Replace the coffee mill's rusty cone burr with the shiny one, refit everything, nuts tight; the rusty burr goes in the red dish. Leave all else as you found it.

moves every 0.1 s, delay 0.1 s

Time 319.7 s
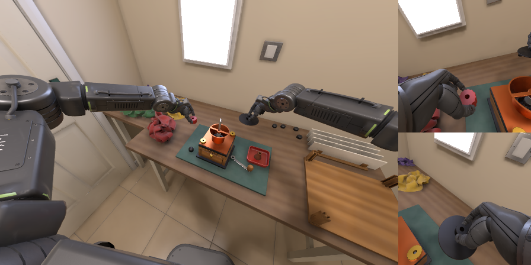C545 R558589372466594506516500599010t513524604i513556605m505538553r491536547l482535543e606541280 L492594372543590494484501401017t513482604i513441605m506463553r491464547l482465543e410536306

R462469482 L494474495
R452482478 L495479495
R447491476 L497487497
R449495476
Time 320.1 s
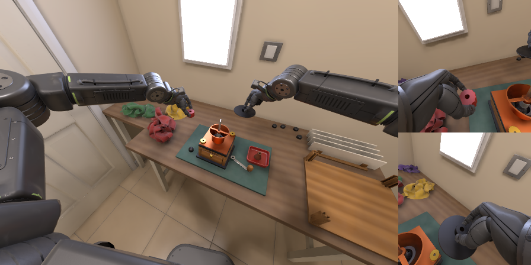C545 R545579367466594506516500599010t513524604i513556605m505538553r491536547l482535543e603535281 L490585370543590493484500401017t513482604i513441605m506463553r491464547l482465543e408533304

R454497478e484491510
R460497481e484490509
R468498484
R474498487
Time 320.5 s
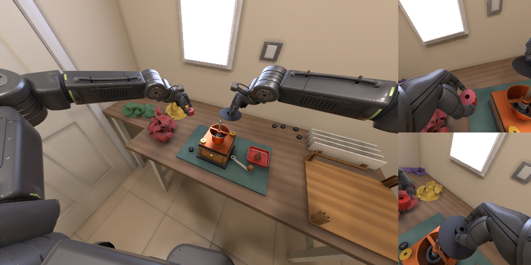C545 R530578360466594506516500599010t513524604i513556605m505538553r491536547l482535543e598531284 L490584370543590493484500401017t513482604i513441605m506463553r491464547l482465543e408533304

R481499490
R486499493
R492499495
hold
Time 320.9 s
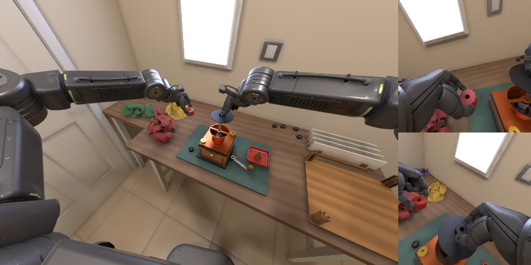C545 R523578357466594506516500599010t513524604i513556605m505538553r491536547l482535543e596531286 L490584370543590493484500401017t513482604i513441605m506463553r491464547l482465543e408533304

hold
hold
Lt502485497
hold
R501500499
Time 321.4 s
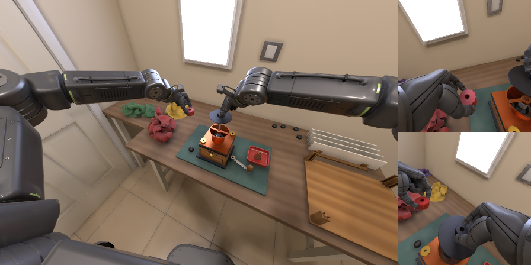C545 R523578356466594505516500599010t513524604i513556605m505538553r491536547l482535543e595531286 L490584370543590493484500401017t513482604i513441605m506463553r491464547l482465543e408533304

R501502498
R502504497
R501505497
R501505498
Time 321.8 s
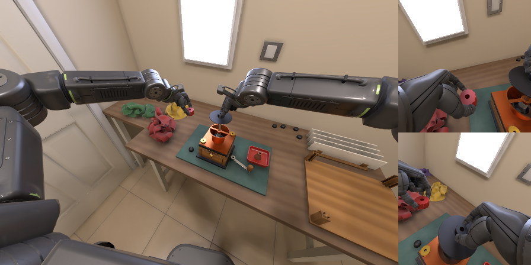C545 R523579356466594505516500599010t513524604i513556605m505538553r491536547l482535543e596531286 L490584370543590493484500401017t513482604i513441605m506463553r491464547l482465543e408533304

R501505499
R501505499
R501505499
R500505499
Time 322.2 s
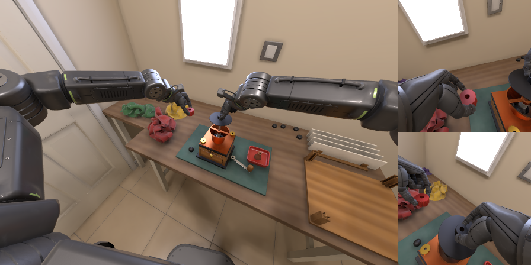C545 R523581356466594505516500599010t513524604i513556605m505538553r491536547l482535543e596532286 L490584370543590493484500401017t513482604i513441605m506463553r491464547l482465543e408533304

R500506498
R500507498
R501507498
R501506499
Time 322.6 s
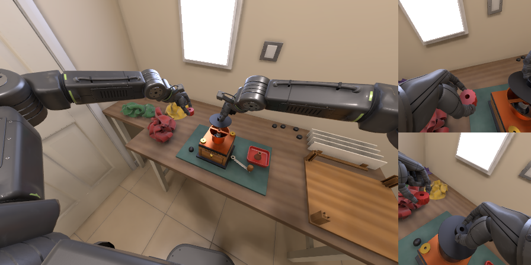C545 R523583356466594505516500599010t513524604i513556605m505538553r491536547l482535543e596534287 L490584370543590493484500401017t513482604i513441605m506463553r491464547l482465543e408533304

R500505499
R500503499
hold
hold
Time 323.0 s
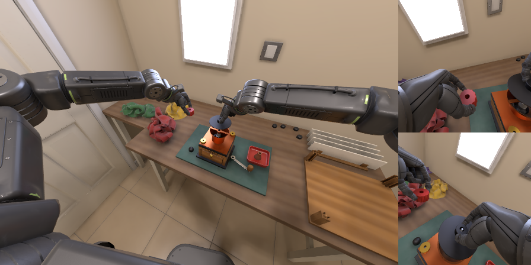C545 R523585356466594505516500599010t513524604i513556605m505538553r491536547l482535543e596534287 L490584370543590493484500401017t513482604i513441605m506463553r491464547l482465543e408533304

hold
R500505498
R500512498e499504502
R500521498e497507504
R500526498
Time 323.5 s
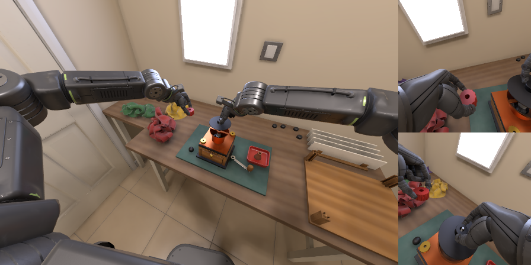C545 R523588356466594506516500599010t513524604i513556605m505538553r491536547l482535543e596536287 L490584370543590493484500401017t513482604i513441605m506463553r491464547l482465543e408533304

R501526498
R501520499t502510497i502489497
R501512499t500503499i500496499
R500505499t500499500i500501500
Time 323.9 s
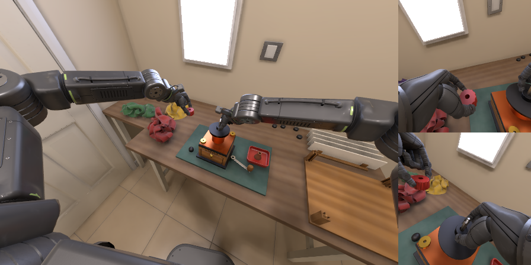C545 R523596356466594505516500599010t513524604i513556605m505538553r491536547l482535543e596539288 L490584370543590493484500401017t513482604i513441605m506463553r491464547l482465543e408533304

Rt500499500
R501498498t500499500i500502500
R505489498t500498500i500502500
R510480496t500494500i500506500m500500501r500500501l500500501
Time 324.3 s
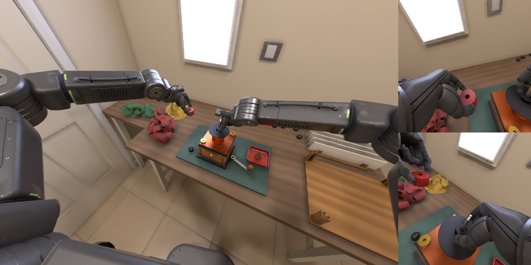C545 R523597356466594505516500599013t513522604i513558605m505538553r491536547l482535543e596539288 L490584370543590493484500401017t513482604i513441605m506463553r491464547l482465543e408533304

R520476491500499502500t500494500i500505500m500499505r500498503
R530478485501497504500t500495500m500500505r500499505l500498504
R542485478501494507500m500500505r500499503l500499503e541500463 L501499498t503485497
R550491474501492508500m500500505r500500502l501499505 L503498497
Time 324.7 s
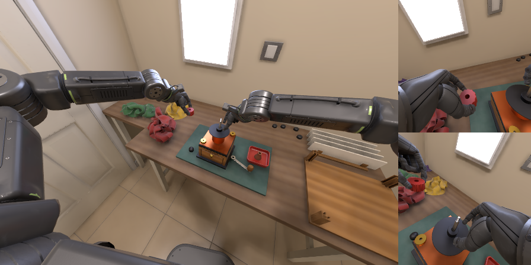C545 R530590353464593505514500599021t513516604i513563605m505537557r491534551l481534545e606537280 L490584370543590493484500401017t513482604i513441605m506463553r491464547l482465543e408533304

R551495473500492508500r500500502 L511496493
R548496474500492508500l501499502 L522494488e514491506
R541497477500493507500r500500502l500500501 L534491483e521488509
R536497480500494506500m500500501r500500502l500500501 L541489479e526485510
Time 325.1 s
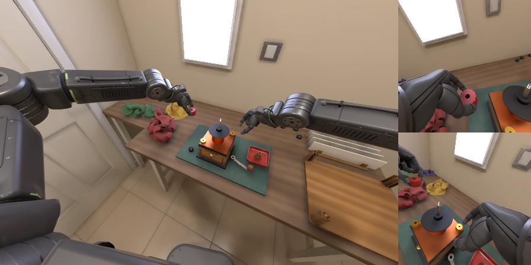C545 R547588344455589502505500600022t513515604i513563605m505537562r491534553l482533549e619541264 L494583368543590493484500401017t515482605i513441605m506463553r491464547l482465543e411531305

R528498483500495505500 L542488478e527486510
R522498487500496504500 L540489479500501500500
R518499489500497503500r500500501 L534490482t500485496
R514499492500497502500 L528492485
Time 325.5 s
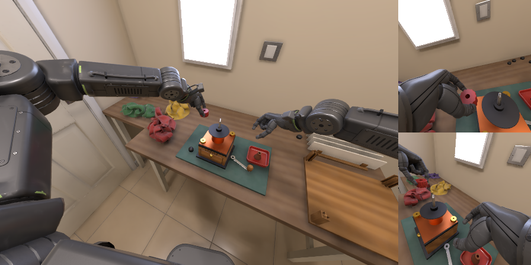C545 R556587339449586500499500600022t513515604i513563605m505537563r491534555l482533550e624544255 L508579362543590493484500401017t515482605i513441605m506463553r491464547l482465543e419527309

R509499494 L521494488
R504498497500499501500 L515496491
R501499498 L508497494
hold
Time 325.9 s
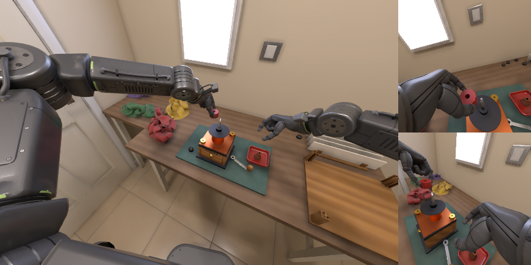C545 R559587338448585499497500600022t513515604i513564605m505537563r491534555l482533550e625545252 L516578358543590493483500401017t514481604i513441605m506463553r491464547l482465543e423525310

hold
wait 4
L498500499
hold
hold
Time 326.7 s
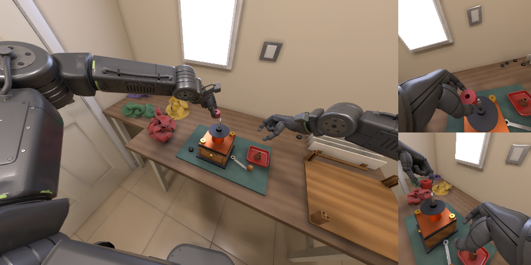C545 R559587337447585498497500600022t513515604i513564605m505537563r491534555l482533550e625545252 L516578358543590493483500401017t514481604i513441605m506463553r491464547l482465543e423525310

hold
R499499499
L502499499
L504500499
L506500498
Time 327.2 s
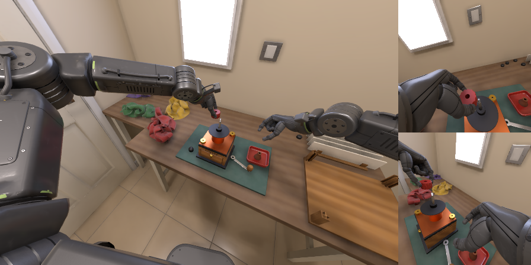C545 R559587338447585498497500600022t513515604i513564605m505537563r491534555l482533550e625545252 L517578358543590493483500401017t514481604i513441605m506463553r491464547l482465543e424525310

L506500498
L506500498
L506500498
L506501498t499485496e509497502
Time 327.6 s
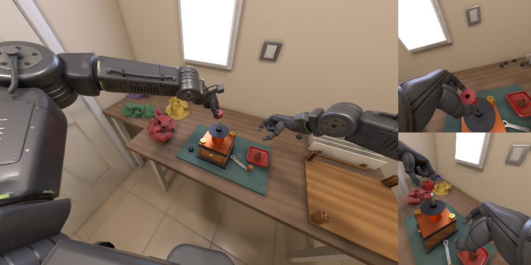C545 R559587338447585498497500600022t513515604i513564605m505537563r491534555l482533550e625545252 L519578357543590493483500401017t514481604i513441605m506463553r491464547l482465543e426525311

L506501498
L505502498
L504503498t502485497
L502504499
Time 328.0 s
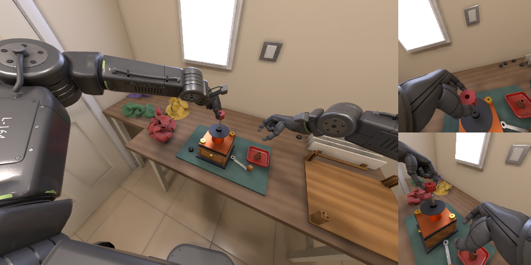C545 R559587338447585498497500600022t513515604i513564605m505537563r491534555l482533550e625545252 L521579357543590493483500401017t512481604i513441605m506463553r491464547l482465543e428525311

L501504499
L500504499
L499505499
L499506499
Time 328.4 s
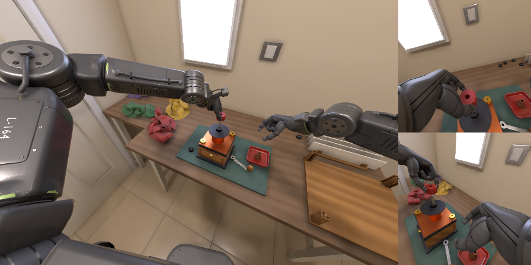C545 R559587337447585498497500600022t513515604i513564605m505537563r491534555l482533550e625545252 L522581357543590493483500401017t513482604i513441605m506463553r491464547l482465543e429525312

L499507499
L499507499
L499506499
L499506499
